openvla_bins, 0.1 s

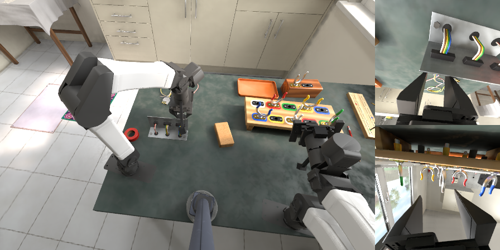R 432 8 602, 27 -72 64, -93 -2 38, 75. L -25 -38 720, 3 24 97, -100 -7 5, 40. Camera 1393, 0 -56 -83

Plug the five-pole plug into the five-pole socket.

128 128 128 128 128 128 255 128 128 128 128 128 128 193
